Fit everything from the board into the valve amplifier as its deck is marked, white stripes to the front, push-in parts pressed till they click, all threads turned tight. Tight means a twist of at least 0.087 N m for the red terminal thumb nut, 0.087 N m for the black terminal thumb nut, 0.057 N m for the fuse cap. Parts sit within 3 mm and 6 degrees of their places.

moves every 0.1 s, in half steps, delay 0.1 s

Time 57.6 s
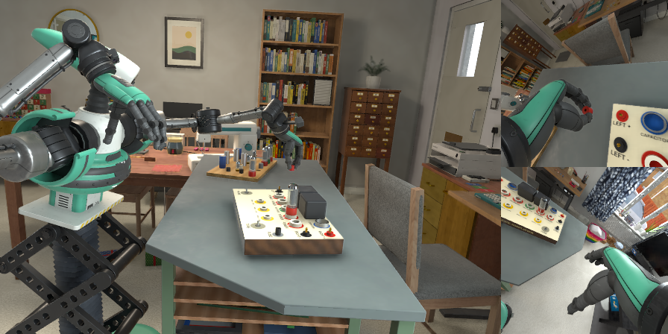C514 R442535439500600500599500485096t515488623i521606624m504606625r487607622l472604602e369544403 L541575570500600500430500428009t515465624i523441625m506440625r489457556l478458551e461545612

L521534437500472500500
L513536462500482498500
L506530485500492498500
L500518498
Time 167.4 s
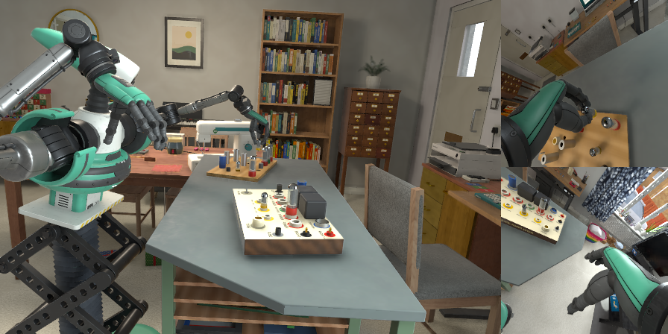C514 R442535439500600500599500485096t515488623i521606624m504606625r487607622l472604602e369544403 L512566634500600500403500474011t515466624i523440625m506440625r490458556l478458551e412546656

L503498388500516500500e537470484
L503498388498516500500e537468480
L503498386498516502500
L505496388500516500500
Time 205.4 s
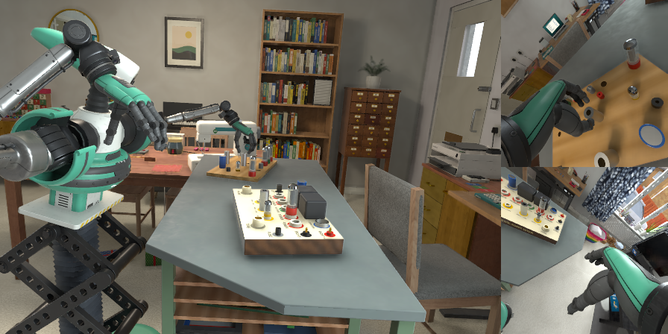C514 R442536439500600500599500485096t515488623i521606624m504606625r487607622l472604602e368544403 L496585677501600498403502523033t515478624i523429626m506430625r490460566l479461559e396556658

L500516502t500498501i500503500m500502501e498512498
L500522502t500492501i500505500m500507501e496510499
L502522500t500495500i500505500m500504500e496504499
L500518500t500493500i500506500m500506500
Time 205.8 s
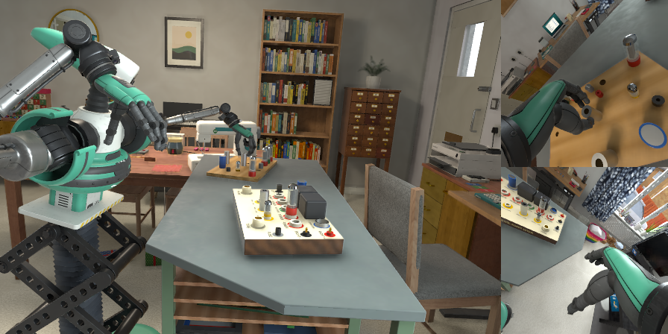C514 R442536439500600500599500485096t515488623i521606624m504606625r487607622l472604602e368544403 L496589677501600498403502523026t515474625i523432626m506434626r490460566l479461559e396557658

L500506500t500499500i500505500m500501500
Lt500493498i500502499m500503499
L500504500t502483495i499506498m500506497r500500497l500500498
Lt503475491i499510496m500511495
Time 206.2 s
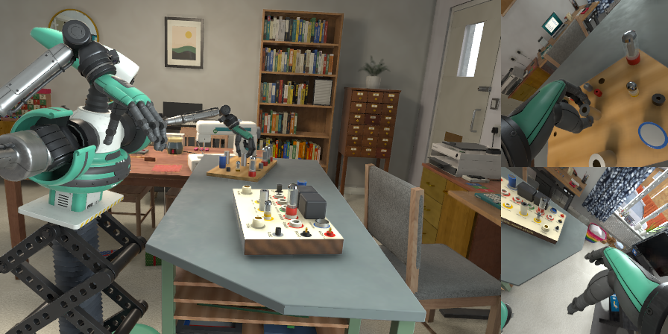C514 R442536439500600500599500485096t515488623i521606624m504606625r487607622l472604602e368544403 L496590677502600498403502523021t515472625i524435625m506435625r490460566l479461559e396557658

Lt503475491i498512496m500511495r500500497l500500497
L500498500t502475491i498513496m499512495r500500497
L500484500t502476491r500500497l501499498
L500466498r500500497l501499498
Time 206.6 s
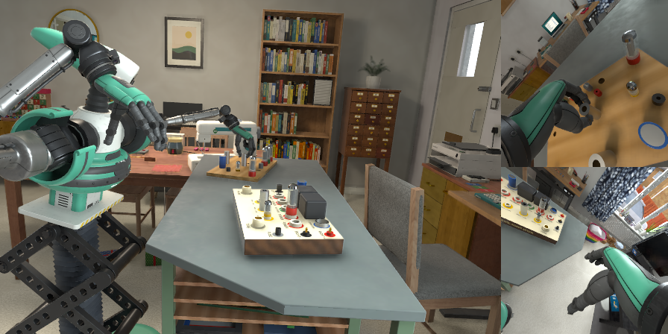C514 R442536439500600500599500485096t515488623i521606624m504606625r487607622l472604602e368544403 L496590677501600498403502523019t515469624i524435625m506436625r490460562l479460556e396557658

L500444490r500500497l500499498
L501428476
L503422451502502500500r500499497l500500498
L506426430502504500500
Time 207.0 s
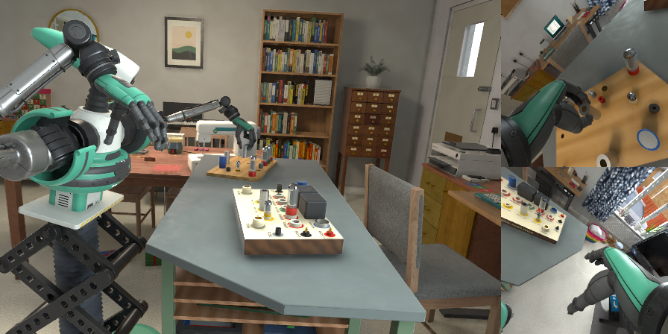C514 R442536439500600500599500485096t515488623i521606624m504606625r487607622l472604602e368544403 L496578674502600498403502523018t515469624i524435625m505436625r490460559l478459554e397555658

L508438412500504500500l500499498
L510454402500504500500
L512468394500504500500r500499499l500499499
L512478392500504500500e517494496
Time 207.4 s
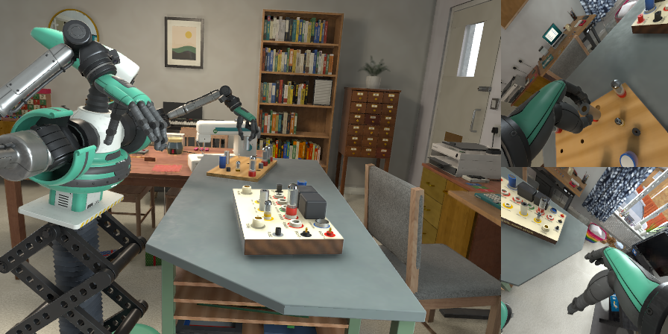C514 R442536439500600500599500485096t515488623i521606624m504606625r487607622l472604602e368544403 L498566654502600499403502526018t515469624i524435625m505436625r490459557l478458552e399553658

L513486390498506502500e521494497
L513490390498506502500i498514496m501511496r499498499
L511494390500504500500
L511494390500504500500
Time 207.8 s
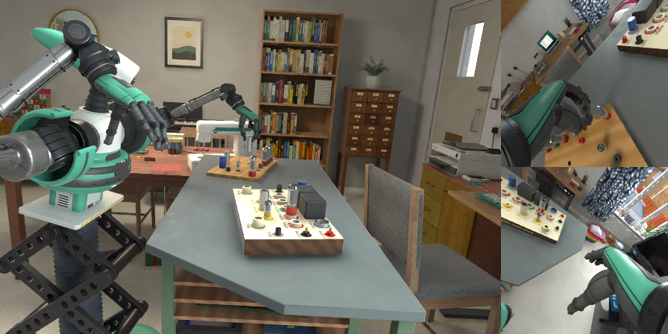C514 R442536439500600500599500485096t515488623i521606624m504606625r487607622l472604602e368544403 L501563631501600499404502529018t515469624i525434626m506438624r490457556l478458551e404551658

L511492390498506500500
L511492390i497516495
L513492390500504500500
L513492390500504500500
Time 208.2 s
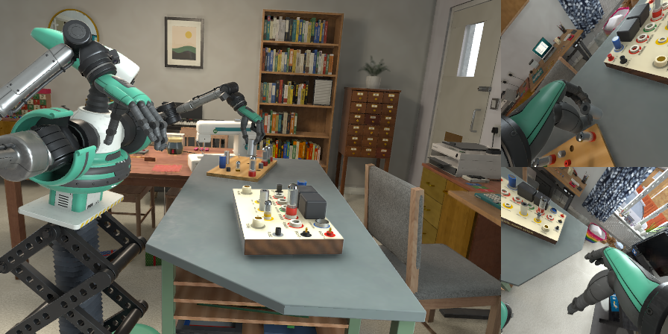C514 R442536439500600500599500485096t515488623i521606624m504606625r487607622l472604602e368544403 L504561607501600499405502532018t515469624i525434626m506437625r490457556l478458551e412545656

L513492390500506500500e553456473
L511494390
L511492390498504498500
L511494390498504500500
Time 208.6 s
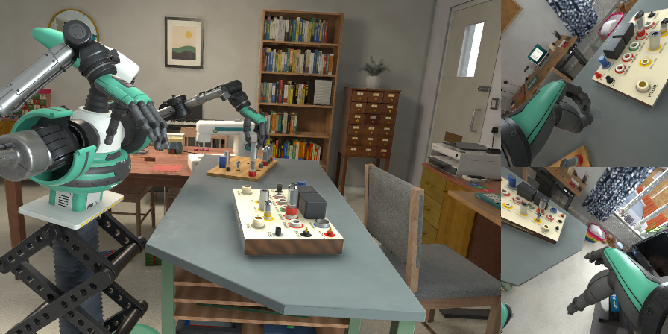C514 R442536439500600500599500485096t515488623i521606624m504606625r487607622l472604602e368544403 L507560583501600499407501536018t515469624i525434626m506437625r490457556l478458551e424536651

L513492390500504500500
L513492390500506500500e560460442
L513492390e555458437
L511490390498504500500e552462432
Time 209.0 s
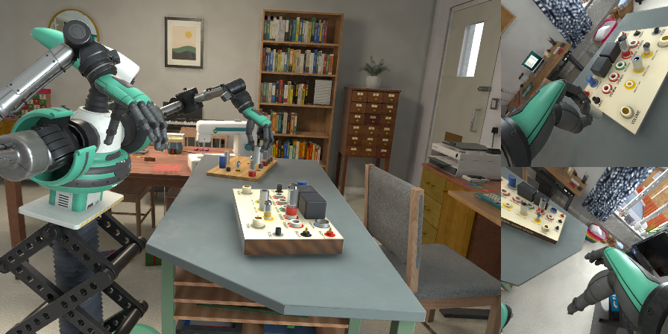C514 R442536439500600500599500485096t515488623i521606624m504606625r487607622l472604602e368544403 L510558559501600499408501539018t515469624i525434626m506437625r490457556l478458551e437528640

L511490390498504498500e552468424
L511492390498506498500t504477492i496516494e549474419
L513494390e544476416
L513494390500504500500e539480410
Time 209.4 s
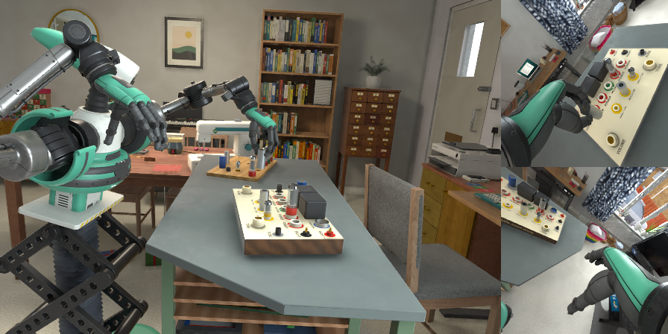C514 R442536439500600500599500485096t515488623i521606624m504606625r487607622l472604602e368544403 L512556535502600499409502542018t515469624i524434625m506438625r490457556l478458551e449521623

L511494390500504500500e534484407
L511498390498506500500m500508497e530492404
L512502392e524496405
L511510398498504498500e519504406
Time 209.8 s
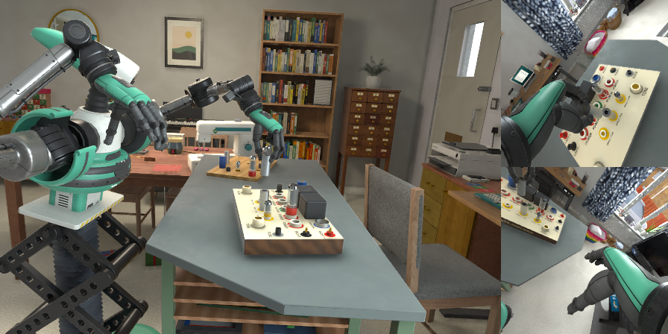C514 R442536439500600500599500485096t515488623i521606624m504606625r487607622l472604602e368544403 L515556511501600499411501545018t516469624i524434625m506438625r490457556l478458551e456517603

L509516414500504498500e512508419
L507524434e508512436
L507528463
L504528484
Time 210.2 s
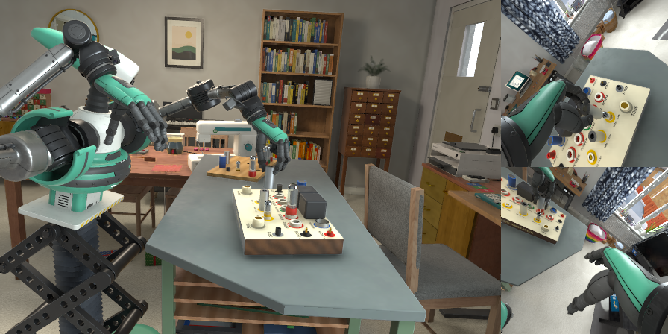C514 R442536439500600500599500485096t515488623i521606624m504606625r487607622l472604602e368544403 L517560494501600500412501547018t516469624i524434625m506438625r490457556l478458551e459518585

L500516498
L500504502498502500500t501476492
L500500502
hold
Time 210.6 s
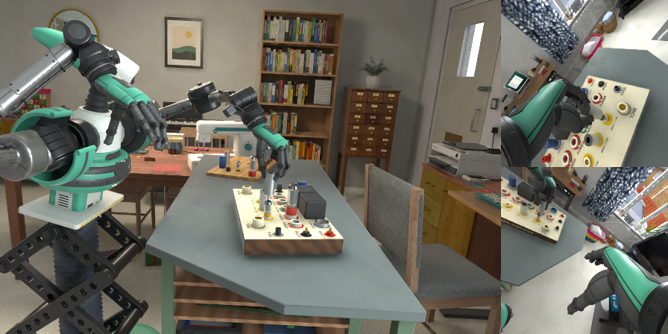C514 R442536439500600500599500485096t515488623i521606624m504606625r487607622l472604602e368544403 L517563493502600499412502548018t516470624i524434625m506438625r490457556l478458551e460520583

hold
L498502502503500497500
L497506505506500493500
L497518503
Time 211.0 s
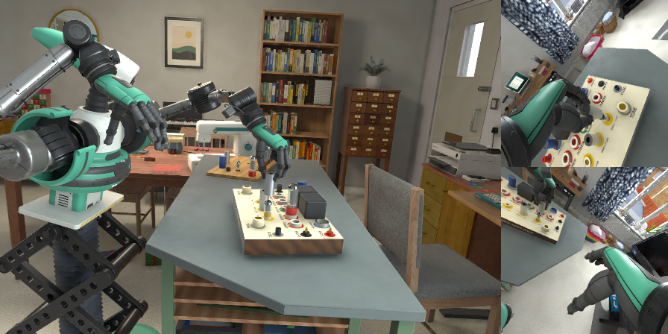C514 R442536439500600500599500485096t515488623i521606624m504606625r487607622l472604602e368544403 L517563494503600500412503548018t515470624i523435625m506438625r490457556l478458551e460520584

L498530502502498498500
L500540500
L500546500
L502544500e504510499
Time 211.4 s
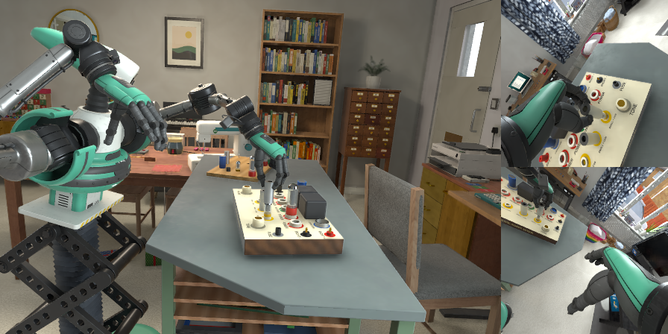C514 R442536439500600500599500485096t515488623i521606624m504606625r487607622l472604602e368544403 L517570494505600502412503547018t515470624i523435625m506438625r490457556l478458551e461522584

L500538500
L498524500
L498516502
L500506500
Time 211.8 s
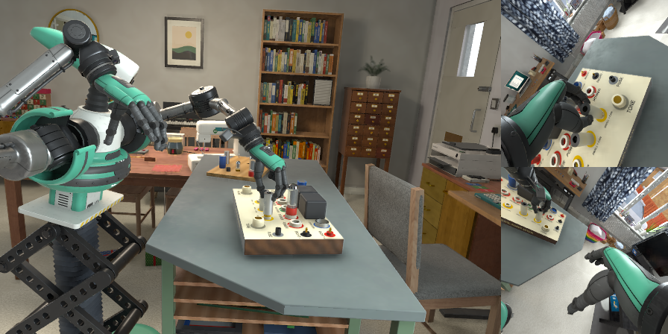C514 R442536439500600500599500485096t515488623i521606624m504606625r487607622l472604602e368544403 L517578494505600502412503547018t515470624i523435625m506438625r490457556l478458551e462524584

hold
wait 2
L500500502
L498504502
L498508502
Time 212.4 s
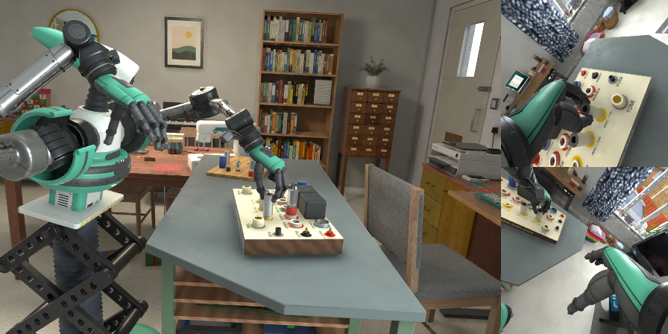C514 R442536439500600500599500485096t515488623i521606624m504606625r487607622l472604602e368544403 L517578494505600502412503547018t515470624i523435625m506438625r490457556l478458551e462524584

L500512500
L500512500
L500510500
L500506500
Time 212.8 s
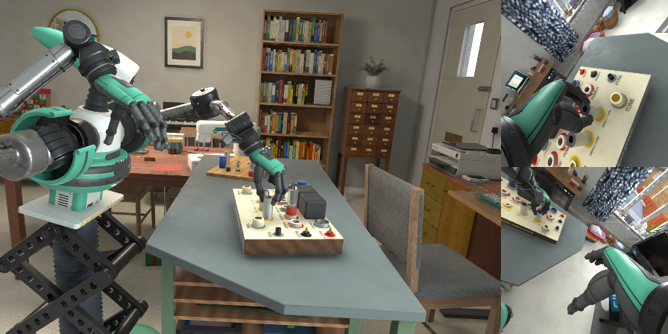C514 R442536439500600500599500485096t515488623i521606624m504606625r487607622l472604602e368544403 L517581494505600502412503547018t515470624i523435625m506438625r490457556l478458551e462525584

hold
hold
hold
L500500500497500503500t501487497i499508498m500504499
L500498502496500507500t500499500i500500501m500501500
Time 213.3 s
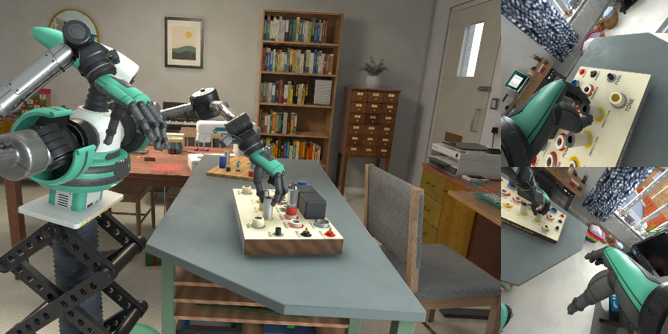C514 R442536439500600500599500485096t515488623i521606624m504606625r487607622l472604602e368544403 L517581494505600502412504547018t515470624i523435625m506438625r490457556l478458551e462526584

L502498502t500501500i500499500m500499500
Lt500501500i499499500m500498500
L500498500t500502499i499498499m500497499
Lt500502500i500497500m500497500
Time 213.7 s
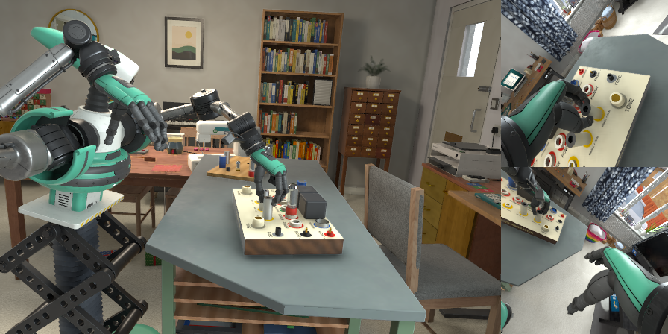C514 R442536439500600500599500485096t515488623i521606624m504606625r487607622l472604602e368544403 L517581494502600500412501547022t515472625i524433626m506437625r490457556l478458551e462526585

L498494500t500505499i500496499m500495500r500502504l501502502
L500492498t500503500i500498500l500501503
L500486498i501500500r500502507l501502505
L500482498i500502500r500500504l500500504
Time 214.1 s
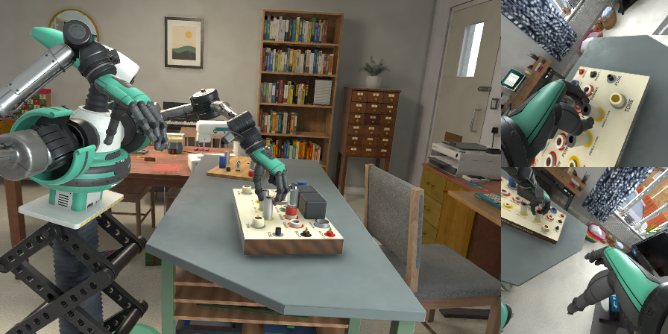C514 R442536439500600500599500485096t515488623i521606624m504606625r487607622l472604602e368544403 L517580494502600500412501547030t515476624i523429625m506432625r490458558l478460553e462526585

L501480496r500500504l500500502
L501480496t500497500i500502500m500502500r500501504l501501504
L500484498t500495500i500504500m500504500l501501503
L500490498t500495500
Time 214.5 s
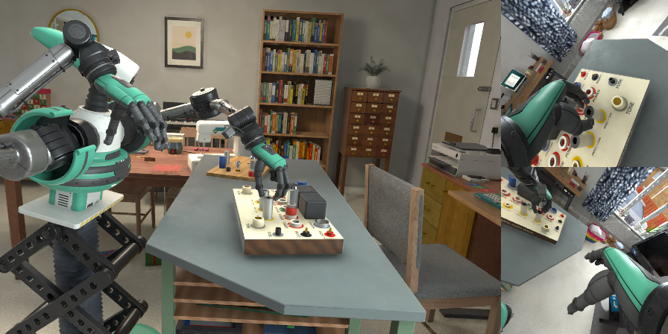C514 R442536439500600500599500485096t515488623i521606624m504606625r487607622l472604602e368544403 L517576493502600500412501547029t515475624i524431625m506431625r490459564l478460557e462525584

Lt500495500i500504500m500504500
L500498500t500496500i500504500m500504500
Lt500496500i500504500m500504500
Lt500496500i500504500m500504500
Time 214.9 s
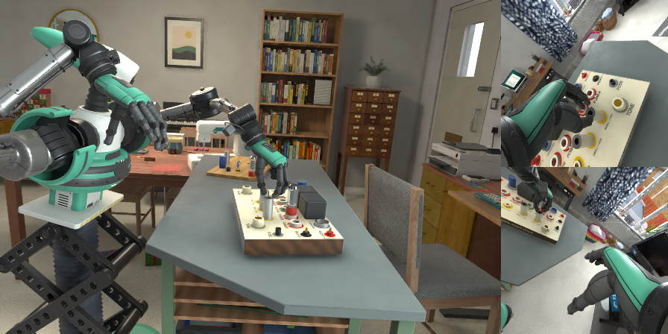C514 R442536439500600500599500485096t515488623i521606624m504606625r487607622l472604602e368544403 L517575493502600500412501547018t515469624i524436625m506437625r490460566l479461560e462525583

Lt500496500i500504500m500504500
Lt500496500i500504500m500504500
Lt500495500i500505500m500504500
Lt500495500i500505500m500504500
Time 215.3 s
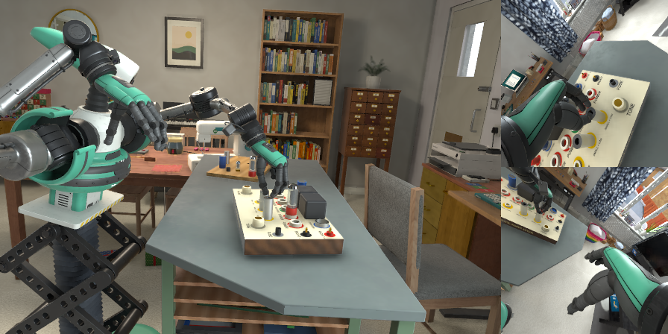C514 R442536439500600500599500485096t515488623i521606624m504606625r487607622l472604602e368544403 L517575493502600500412502547008t515465624i524441625m506442625r490460566l479461560e462525583

Lt500495500i500505500m500504500
L500502500t500495500i500505500m500504500
L500506500t500499500i500502500m501500500
L498510500t500492498i499503499m500503499r500500499l500500499
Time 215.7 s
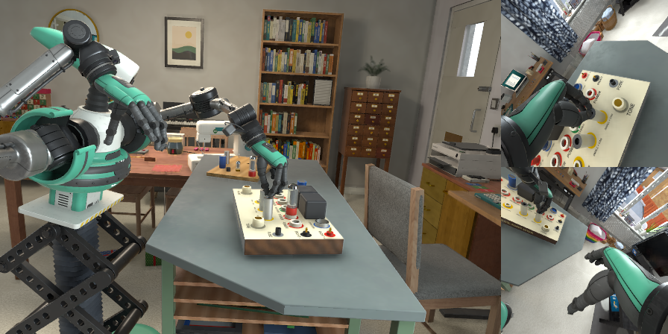C514 R442536439500600500599500485096t515488623i521606624m504606625r487607622l472604602e368544403 L518575493502600500412502547000t515459625i524447626m506447625r490460566l479461560e462525583

L498512502t501484494i498507497m499507497r500500497l500500497
L500514502t503476489i497511495m499511494l501500497e498500502
L502518502t503476489i497512495m499511494r500500497
L502522500r500500497l501499498
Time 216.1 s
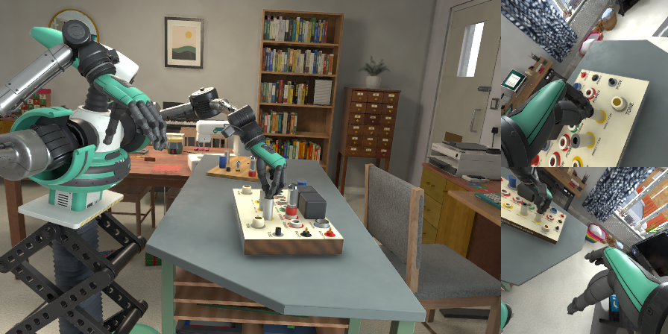C514 R442536439500600500599500485096t515488623i521606624m504606625r487607622l472604602e368544403 L517576493502600500412502547000t515455624i523448625m506449624r490460564l479461557e462525584

L502526500t503478489l501499498
L502532502r500500497l500500498
L502536502l500500498
L503540503r500499497l500500498
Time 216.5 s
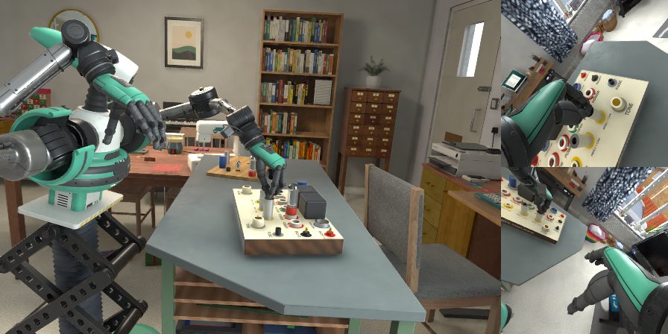C514 R441536439500600500599500485096t515488623i521606624m504606625r487607622l472604602e368544403 L517576493503600499412503547000t515454623i523448625m505450624r490460561l479460555e462525584

L503544505l500499498
L501548504r500499498l500499498
L499552504r500499498
L504504501503500503500l500499499
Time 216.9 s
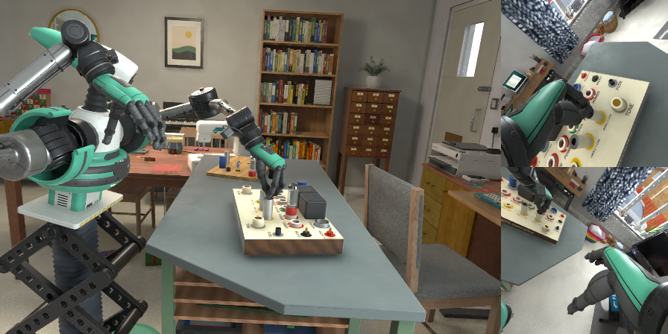C514 R441536439500600500599500485096t515488623i521606624m504606625r487607622l472604602e368544403 L517577493504600498412504547000t514454623i523451624m505450624r490459558l478459552e462525584

R509502498 Lr500499499
Lr499498499
hold
hold
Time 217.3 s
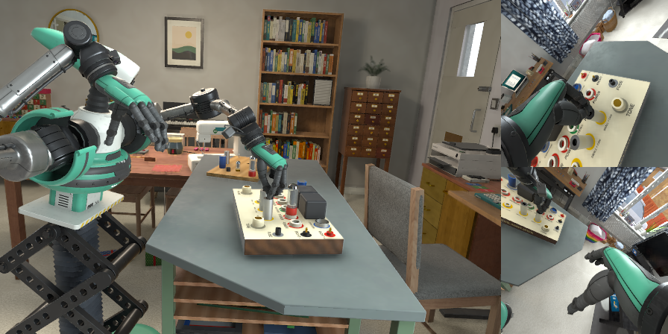C514 R442536439500600500599500485096t515488623i521606624m504606625r487607622l472604602e368544403 L518576493503600499412503547000t514454623i523451624m505450624r490458556l478458551e462525584

Lt503479489m499508495
L500496502502500502500t502488494i499505498m500504498r500499498l500499498
L498482508t501497498i501500500m501500500
L497470522502502500500t500500499i501499500m501499501r500500499l500500499
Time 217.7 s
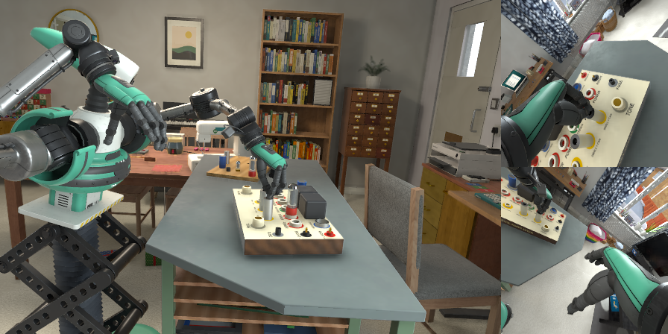C514 R442536439500600500599500485096t515488623i521606624m504606625r487607622l472604602e368544403 L517576493502600499412502547000t514452622i523449625m504450624r490457555l478458551e462525584

L491468547500504500500t500508501i501493501m499492502r500503503l500501501
L487474573500506500500t499518501i502486502m500485502r500501507l501502506e489486573
L484482595500506500500t499520501i501485501m500484501r500502507l501502507e483488591
L482490607500506500500i500489500m501490500r500501505e476498603
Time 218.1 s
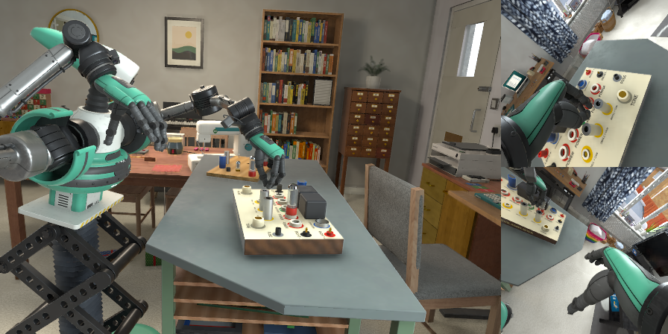C514 R442536439500600500599500485096t515488623i521606624m504606625r487607622l472604602e368544403 L516570502502600500413502549005t514461623i525442626m504441626r490459558l478459551e461523594

L481496611500506502500t500506500i499495499r500500502e470506604
L480504612502508502500i499499499r500500502l500500502e465516601
L482504613502508500500m501500500r500500502e457520599
L482506613502508500500t501500501r500500502l500500502e449526597
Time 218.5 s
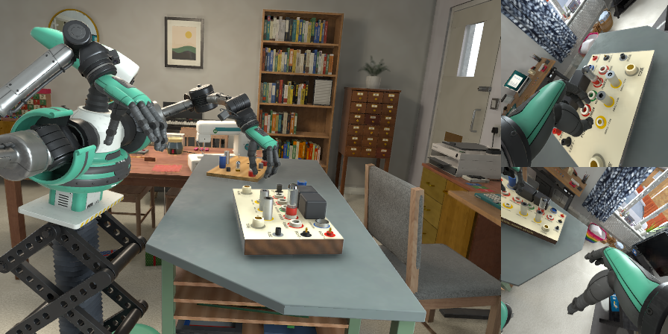C514 R442536439500600500599500485096t515488623i521606624m504606625r487607622l472604602e368544403 L512569525502600499416502554028t514475624i525432626m505431626r490459563l478460557e454524616

L480506612502508502500t501499501i499501500m501501500r500500502l501500501e445528588
L480508612502508502500e440534583
L483506611500508500500m500501499l501501501e433534577
L483508611500506500500
